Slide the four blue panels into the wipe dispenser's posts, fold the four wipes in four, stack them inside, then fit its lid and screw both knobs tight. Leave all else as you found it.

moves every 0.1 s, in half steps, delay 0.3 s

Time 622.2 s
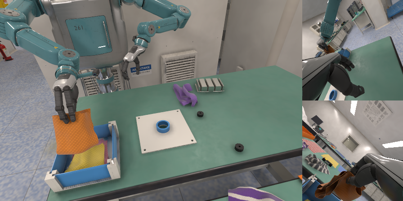C535 R436573340511579440515439423001t514535625i521551626m503550627e366522418 L467590437495600493563509577063t515492624i521415625m504414625e536542510

R508530484496500500500
R508532484
R505534489497498498500e520542517
R503532492e512544518
R500532500e509540515
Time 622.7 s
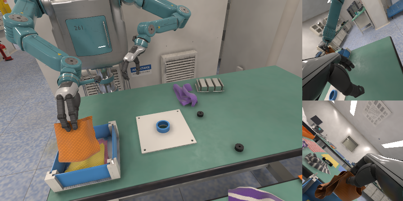C535 R437579336512578438515437424001t514535625i521551626m503550627e370526420 L467590437495600493563509577063t515492624i521415625m504414625e536542510

R501530506500500500500e507532514
R499530509502500501500e502528511
R497530512505500503500e499524509
R497528512508500503500e493522507
R497526515509500501500e493520507
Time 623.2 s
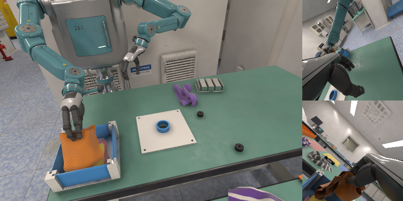C535 R438587336513577438514436424001t514535625i521551626m503550627e374536424 L467590437495600493563509577063t515492624i521415625m504414625e536542510

R497528515511500502500e491518506
R497524515511500502500e493512503
R496526517512500500500
R496524517513500501500
R496526517514500504500
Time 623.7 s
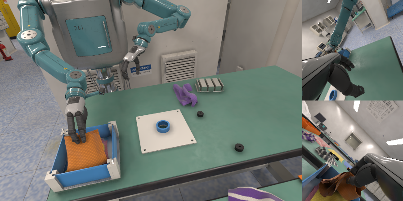C535 R437595340511582444516443419001t514535625i521551626m503550627e373542427 L467590437495600493563509577063t515492624i521415625m504414625e536542510

R497524515512500503500
R497522515513500501500
R496522514513500501500
R498518511511500502500
R499516509508500503500
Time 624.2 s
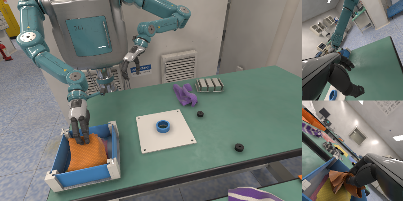C535 R436602344509588454517453413001t514535625i521551626m503550627e371544427 L467590437495600493563509577063t515492624i521415625m504414625e536543510

R500510507506500502500
R500506504504500500500
R499502502
hold
hold
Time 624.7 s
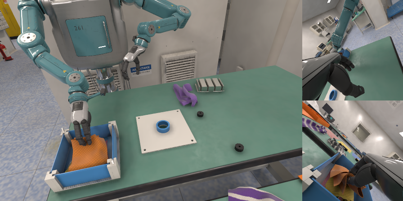C535 R435606347508592461518460410001t514535625i521551626m503550627e371545427 L467590437495600493563509577063t515492624i521415625m504414625e536543510

R499502502m502491495
R498504503502502501500t503520493i499489495m501495496
R499504502t502507497i500503500m501505498
R502504501t501496499i500512500m500513500
R503502499t501492499i499515500m500513499
R504502498503500499500t500490500i499512499m500511500
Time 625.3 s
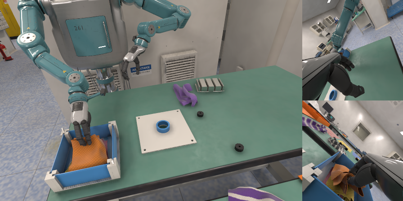C535 R435607348507592462517461409001t514536625i522551626m504551626e371545427 L467590437495600493563509577063t515492624i521415625m504414625e536543510

R507504497504500500500t500495500i500505499m500504499
R509504501504500500500
R509504504i500499500m500499500
R506502502502500501500
R509504504
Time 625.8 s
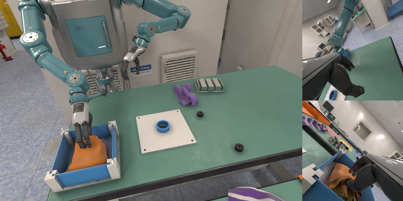C535 R436608348507593464517464408022t515529624i521566625m504566625e374545428 L467590437495600493563509577063t515492624i521415625m504414625e536543510

R513504506502500501500
R515504507
R515504507503500499500
R516504505
R514504504502500501500
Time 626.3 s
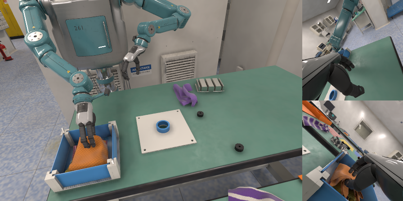C535 R439608349506594466517465408021t515529624i521565625m504565625e377544430 L467590437495600493563509577063t515492624i521415625m504414625e536543510

R514504504502500501500
R516504505
R516502505
R514502504502500501500
R509502504
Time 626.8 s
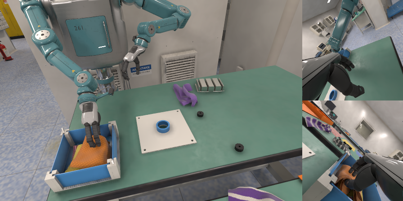C535 R443610350506594468518467407021t515529624i521565625m504565625e384544433 L467590437495600493563509577063t515492624i521415625m504414625e536543510

R507500504
R503500502
hold
hold
hold
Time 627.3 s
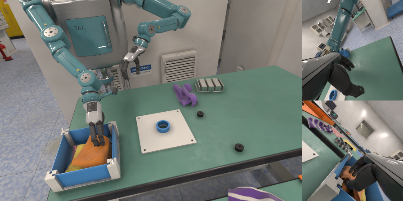C535 R445610351506595468518468407021t515529624i521565625m504565625e391543437 L467590437495600493563509577063t515492624i521415625m504414625e536543510

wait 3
R501500498e499500497 L500504500
Re480506483 L500510500
R501500498e465512470 L500514500e503508499
Re460516467 L500516500e504512498
Re463516469 L500518500e503516499
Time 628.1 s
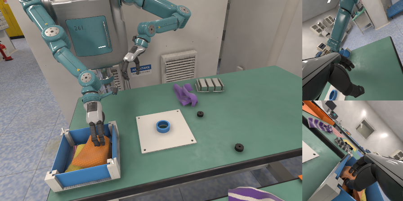C535 R446610351506595468518468407021t515529624i521565625m504565625e392543437 L467591437495600493563509577063t515492624i521415625m504414625e536543510

R500498500e466518471 L500522500e503522499
Re470518473 L500526500e501524498
Re471518474 L500528500e501526498
Re474520474 L500530500e503528499
Re476520475 L500532500e504530498
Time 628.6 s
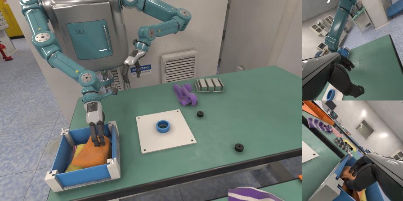C535 R446610351506595468518468407021t515529624i521565625m504565625e383547430 L467595437495600493563509577063t515492624i521415625m504414625e537547510

Re477520476 L500532500e504530498
Re479520477 L500532500e504530498
Re483520479 L500530500e504528498
Re484520480 L500530500e504528498
R500500500e488518482 L500528500e501526498
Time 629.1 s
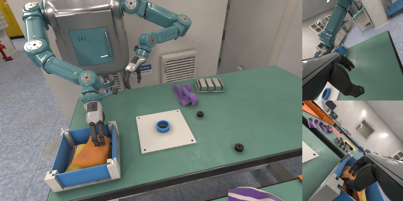C535 R446610351506595468518468407021t515529624i521565625m504565625e376552423 L467604437494600493563509577063t515492624i521415625m504414625e537554509

Re488518485 L500526500e501524498
Re490514486 L500522500e504520498
Re493514488 L500520500e504518498
R500502500e495510490 L500516500e501516498
R500502500e495508492 L500512500e500512500
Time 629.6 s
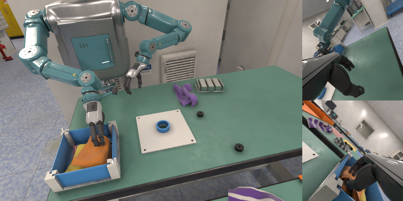C535 R446610351506595468518468407021t515529624i521565625m504565625e372557418 L467611437495600493563509577063t515492624i521415625m504414625e538562508

Re498506496 L500508500e500508500
hold
hold
R498502499498500499500
R498504499494500498500
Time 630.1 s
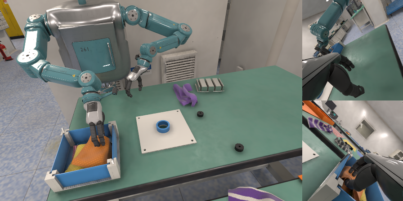C535 R446610351506595468518468407021t515529624i521565625m504565625e370560415 L467615437495600493563509577063t515492624i521415625m504414625e538565508

R497506498489500498500
R495504497488500497500
R494504494489500498500
R495502490491500499500
R498500489494500498500
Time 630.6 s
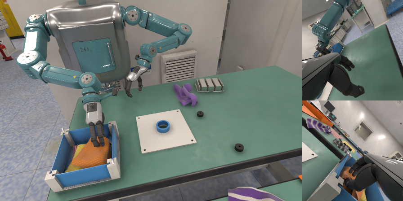C535 R445610351507593463517463409021t515529624i521565625m504565625e370561416 L467615437495600493563509577063t515492624i521415625m504414625e538565508

R497500491494500498500
R497500491494500498500
R497500491494500498500
R498500492496500500500
hold
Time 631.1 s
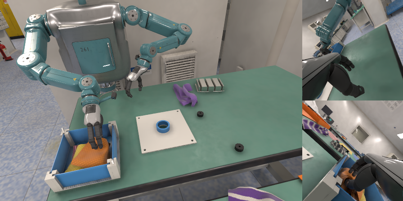C535 R444611348508590457517456412021t515529624i521565625m504565625e369562416 L467615437495600493563509577063t515492624i521415625m504414625e538565508

R501500498498500499500
hold
hold
hold
R499500502497504501500t500504500i500497500m500496500
